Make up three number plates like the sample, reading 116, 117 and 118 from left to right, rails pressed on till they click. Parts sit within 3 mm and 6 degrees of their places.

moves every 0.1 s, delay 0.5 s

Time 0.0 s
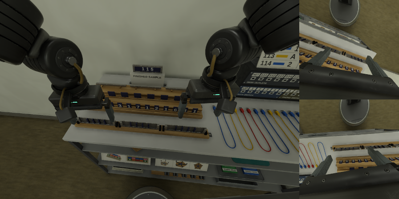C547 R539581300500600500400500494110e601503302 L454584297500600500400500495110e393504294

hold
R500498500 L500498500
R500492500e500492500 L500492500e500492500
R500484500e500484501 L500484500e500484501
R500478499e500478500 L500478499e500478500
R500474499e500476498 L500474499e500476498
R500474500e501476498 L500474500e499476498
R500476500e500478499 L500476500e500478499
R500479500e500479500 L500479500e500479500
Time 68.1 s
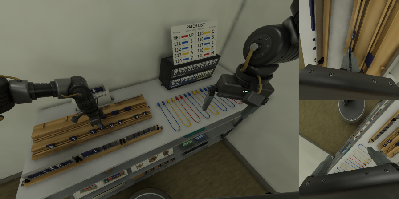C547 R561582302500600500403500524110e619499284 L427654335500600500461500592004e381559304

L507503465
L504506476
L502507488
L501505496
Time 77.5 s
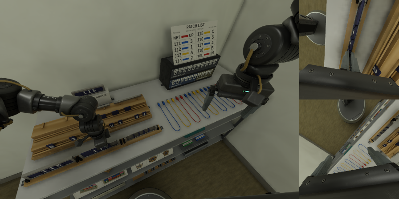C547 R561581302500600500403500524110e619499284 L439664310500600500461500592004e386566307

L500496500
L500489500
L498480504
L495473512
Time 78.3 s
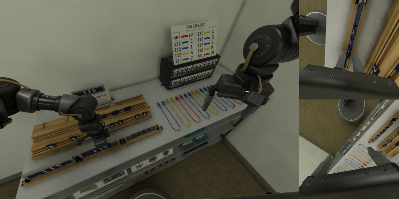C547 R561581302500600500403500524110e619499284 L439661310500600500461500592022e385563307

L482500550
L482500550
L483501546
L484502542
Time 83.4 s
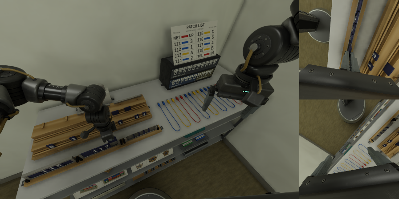C547 R561582302500600500403500524110e619499284 L448653314500600500461500592004e393559312

L500517500
L499521500
L500518500
L500512500
hold
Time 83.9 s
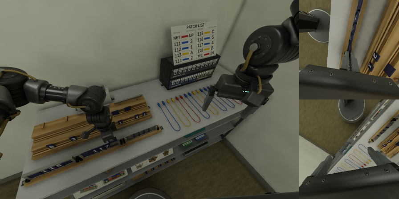C547 R561582302500600500403500524110e619499284 L449656314500600500461500592004e394562312

L500501500
hold
hold
L500500500500500500518
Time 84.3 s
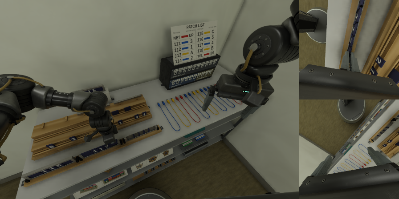C547 R561582302500600500403500524110e619499284 L449664314500600500461500592004e394568311

hold
hold
hold
L500499500500500500510
L500493500e499492501
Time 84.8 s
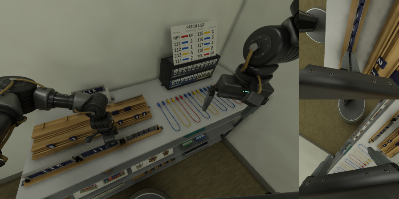C547 R561582302500600500403500524110e619499284 L448664314500600500461500592004e394568311

L499485501e498487501
L494478508e493481499
L486476517e488478496
L478482528
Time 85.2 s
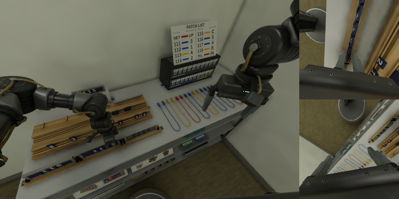C547 R561582302500600500403500524110e619499284 L448664314500600500461500592028e394568311

L472493535
L468499540
L467500541
L468500540
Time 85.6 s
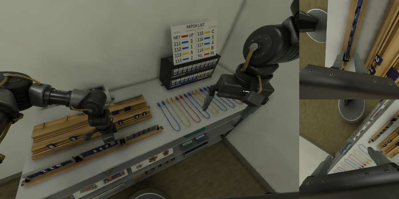C547 R561581302500600500403500524110e619499284 L447657316500600500461500592032e391560311

L469500540e500495500
L469500540
L469499540
L469499540
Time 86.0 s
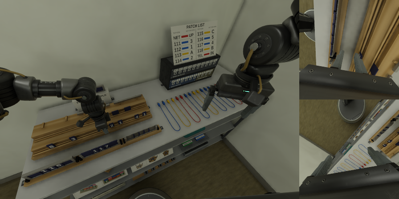C547 R561581302500600500403500524110e620499284 L435654332500600499461501592032e386558308

L469500539
L471502536
L476503531
L484505521
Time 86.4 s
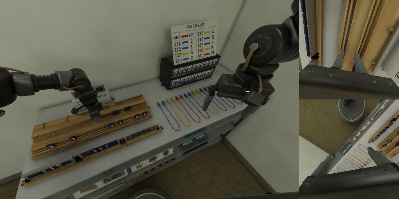C547 R561581302500600500403500524110e619498284 L421654349500600499461501592032e387557308

L492506511
L497505505
L499503501
L500502499
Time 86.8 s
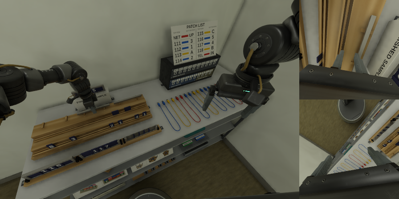C547 R561581302500600500403500524110e620498284 L408654365500600499461501592032e396559312

hold
hold
hold
L501504500
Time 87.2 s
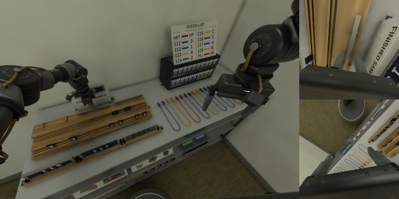C547 R561581302500600500403500524110e619498284 L405656370500600499461500592032e399562314

L500509500
L500511500
L500509500
L500506500
L500502500
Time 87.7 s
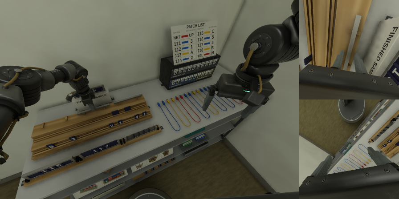C547 R561581302500600500403500524110e619498284 L405657370500600500461500592032e399562314

hold
L500499500501500500468
hold
hold
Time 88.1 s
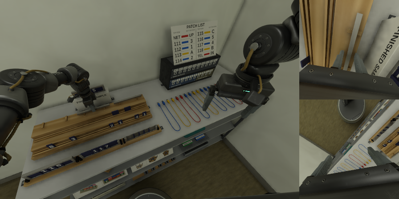C547 R561581302500600500403500524110e620498284 L405661370500600500461500592032e401565314

hold
hold
hold
hold
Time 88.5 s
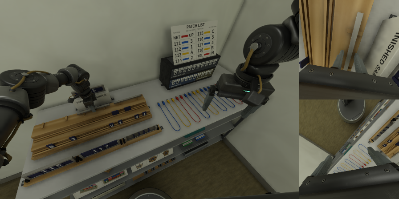C547 R561581302500600500403500524110e619498284 L405661370500600500461500592029e400565314

hold
L500493499
L501486497
L506481485
L512481471e468477487
L517487461
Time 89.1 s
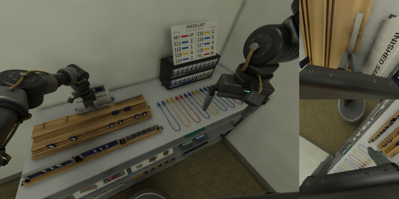C547 R561581302500600500403500524110e619498284 L405661370500600500461500592012e400565314

L519496455499500499500
L520501453
L521501453
L521501452
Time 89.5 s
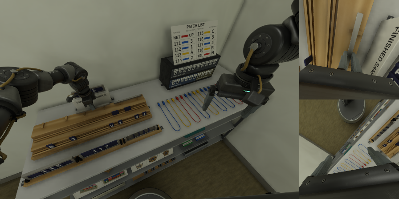C547 R561581302500600500403500524110e619498284 L407655366499600501461499592012e391558310

L520501452e488499492
L520501452
L520500453
L520501453
